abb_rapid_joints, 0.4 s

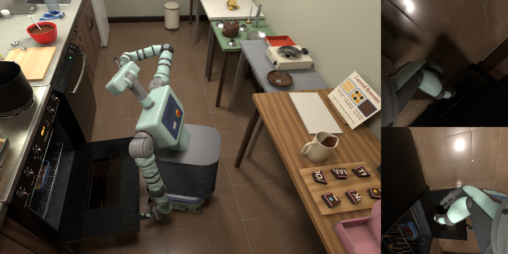R joints 95 121 -73 120 -69 57 -52, 545 -343 800, 61 72 -34, -22 -26 -94, 26, tips 13 20 104, 18 59 105, 4 59 106. L joints 8 18 -55 32 -78 -77 13, 212 357 248, 95 29 11, -10 -4 99, 34, tips 13 -16 105, 18 -63 105, 3 -63 105. Torso joints 26. Base. Camera -157 895 1858, 7 -66 -75, -99 -15 4
T_ROB_R: MoveAbsJ [95.3,121.2,-72.9,120.2,-69.3,57.3,-51.7], vmax, fine, tool0;
T_ROB_R: g_MoveTo 26.4;
T_ROB_R: Set_thumb [12.7,19.7,104.4];
T_ROB_R: Set_index [17.5,58.6,105.3];
T_ROB_R: Set_middle [3.9,58.7,105.6];
T_ROB_L: MoveAbsJ [8.2,18.5,-55.5,31.9,-77.9,-77.0,12.7], vmax, fine, tool0;
T_ROB_L: g_MoveTo 34.1;
T_ROB_L: Set_thumb [12.7,-16.0,104.8];
T_ROB_L: Set_index [17.6,-62.7,105.2];
T_ROB_L: Set_middle [2.9,-62.7,104.9];
Set_torso [26.3];
Set_base [0.0,0.0,0.0];

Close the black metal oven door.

T_ROB_R: g_MoveTo 26.8;
T_ROB_R: Set_thumb [12.6,19.5,104.5];
T_ROB_R: Set_index [17.6,58.9,105.2];
T_ROB_R: Set_middle [4.0,59.0,105.5];
T_ROB_L: MoveAbsJ [8.2,23.4,-54.4,41.3,-76.1,-73.0,5.8], vmax, fine, tool0;
T_ROB_L: g_MoveTo 23.1;
T_ROB_L: Set_thumb [12.6,-22.4,103.9];
T_ROB_L: Set_index [17.6,-60.2,105.2];
T_ROB_L: Set_middle [3.1,-60.4,104.9];
Set_base [0.0,0.1,0.0];
